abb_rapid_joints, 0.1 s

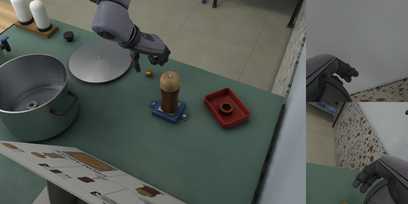R joints -21 -2 92 28 -44 -53, 295 -190 51, 0 0 -100, 81 58 0, 59, tips 15 10 124, 24 83 125, 5 84 126, -11 40 66, -27 38 59. L joints 35 -17 46 156 46 -164, 637 -18 204, 0 0 -100, -100 0 0, 96, tips 15 12 123, 26 -105 124, 5 -106 125, -16 -106 122, -40 -102 103. Torso joints 693. Base. Camera 411 -810 644, -11 62 -78, 99 15 -2
T_ROB_R: MoveAbsJ [-20.8,-2.0,92.1,28.4,-44.0,-52.9], vmax, fine, tool0;
T_ROB_R: g_MoveTo 58.5;
T_ROB_R: Set_thumb [14.7,9.9,124.4];
T_ROB_R: Set_index [23.8,83.2,125.4];
T_ROB_R: Set_middle [5.0,83.7,125.5];
T_ROB_R: Set_ring [-11.3,39.7,66.4];
T_ROB_R: Set_little [-27.0,37.5,59.1];
T_ROB_L: MoveAbsJ [34.6,-16.6,46.1,156.5,46.0,-163.9], vmax, fine, tool0;
T_ROB_L: g_MoveTo 96.0;
T_ROB_L: Set_thumb [15.0,12.0,123.1];
T_ROB_L: Set_index [25.9,-105.4,124.4];
T_ROB_L: Set_middle [5.0,-106.2,125.3];
T_ROB_L: Set_ring [-16.1,-106.3,121.7];
T_ROB_L: Set_little [-39.7,-102.0,103.2];
Set_torso [693.2];
Set_base [0.0,0.0,0.0];

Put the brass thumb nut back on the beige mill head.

T_ROB_R: MoveAbsJ [-20.5,-2.1,90.8,28.9,-43.1,-53.6], vmax, fine, tool0;
T_ROB_R: Set_thumb [14.8,9.4,124.4];
T_ROB_R: Set_index [24.1,83.4,125.4];
T_ROB_R: Set_middle [5.0,84.2,125.6];
T_ROB_R: Set_ring [-11.5,40.1,66.0];
T_ROB_R: Set_little [-27.1,37.7,59.0];
Set_base [0.0,0.1,0.0];
